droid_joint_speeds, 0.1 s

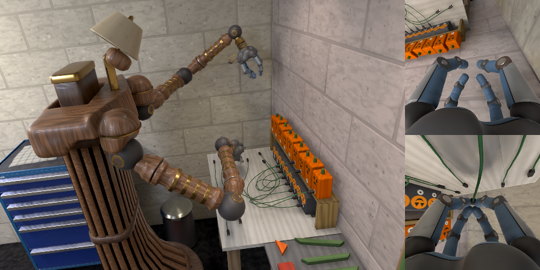R joints 22 60 -94 114 33 -56 -7, 587 263 103, 36 68 -63, -38 73 56, 8, tips 0 -18 177, 17 3 177, 1 10 173, -10 -2 173. L joints 63 93 -54 80 85 -100 -43, 772 535 498, 42 -11 -90, -44 84 -31, 34, tips 0 27 179, 27 0 178, 0 -27 179, -27 0 179. Torso joints 309. Base. Camera 364 -1204 986, 2 90 -44, 99 -7 -10

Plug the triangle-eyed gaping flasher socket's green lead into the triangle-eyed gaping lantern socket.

[0.35, -0.03, 0.10, 0.42, -0.13, -0.42, 0.26, 1.00, 0.000, 0.020, -0.014, -0.031, -0.005, -0.021, 0.001, -0.026, -0.021, 0.027, 0.000, -0.021, 0.00, 0.00, 0.00, 0.00, 0.00, 0.00, 0.00, 0.82, 0.000, 0.000, 0.000, 0.000, 0.000, 0.000, 0.000, 0.000, 0.000, 0.000, 0.000, 0.000, 0.000, 0.000, 0.000, 0.00]
